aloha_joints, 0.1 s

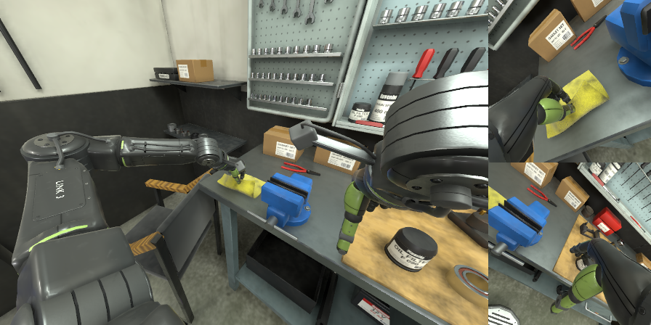R joints 123 15 -82 114 -90 98 -81, 361 23 1142, 0 0 -100, 100 0 0, 96, tips 15 -12 123, 21 106 124, 4 106 125, -13 107 122, -28 104 102. L joints -31 105 27 116 67 -48 50, 482 380 982, 10 1 -99, -99 -5 -10, 0, tips 16 -53 123, 16 -67 125, 6 -45 64, -10 -43 56, -22 -42 51. Torso joints 389. Camera 94 57 1381, 68 51 -52, 60 -80 0
[-0.545, 1.830, 0.472, 2.024, 1.167, -0.836, 0.874, 0.00, 0.016, -0.053, 0.123, 0.016, -0.067, 0.125, 0.006, -0.045, 0.064, -0.010, -0.043, 0.056, -0.022, -0.042, 0.051, 2.154, 0.267, -1.432, 1.997, -1.576, 1.706, -1.416, 1.00, 0.015, -0.012, 0.123, 0.021, 0.106, 0.124, 0.004, 0.106, 0.125, -0.013, 0.107, 0.122, -0.028, 0.104, 0.102, 0.389]

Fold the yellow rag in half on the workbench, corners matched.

[-0.597, 1.908, 0.486, 1.969, 1.202, -0.794, 0.895, 0.00, 0.017, -0.062, 0.119, 0.017, -0.058, 0.123, 0.006, -0.045, 0.063, -0.010, -0.042, 0.056, -0.022, -0.042, 0.051, 2.153, 0.269, -1.433, 1.997, -1.577, 1.705, -1.418, 1.00, 0.015, -0.012, 0.123, 0.021, 0.106, 0.124, 0.004, 0.106, 0.125, -0.013, 0.107, 0.122, -0.028, 0.104, 0.102, 0.389]
